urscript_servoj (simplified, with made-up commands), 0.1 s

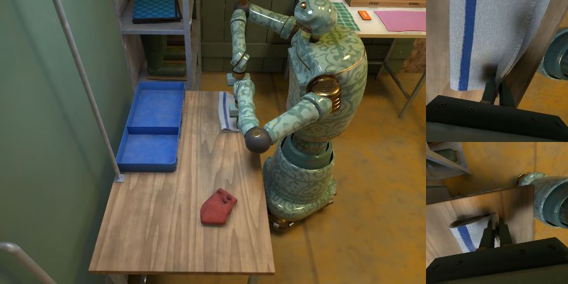R joints 119 30 -119 125 -113 77 -22, 401 -115 820, 0 0 -100, -100 -5 0, 11. L joints 89 36 -87 126 114 -113 39, 396 114 820, 0 0 -100, -100 -5 0, 11. Torso joints 214. Base. Camera 525 1145 1796, 0 -69 -72, -100 0 1
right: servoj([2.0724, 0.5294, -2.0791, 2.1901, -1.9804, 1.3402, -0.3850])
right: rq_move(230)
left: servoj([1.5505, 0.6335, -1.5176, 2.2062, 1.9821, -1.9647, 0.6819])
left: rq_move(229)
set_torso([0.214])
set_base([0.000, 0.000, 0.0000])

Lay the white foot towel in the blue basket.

right: servoj([2.0618, 0.5265, -2.0822, 2.1722, -1.9780, 1.3352, -0.3928])
right: rq_move(243)
left: servoj([1.5429, 0.6322, -1.5146, 2.1887, 1.9780, -1.9622, 0.6631])
left: rq_move(242)
set_base([0.000, 0.000, 0.0001])
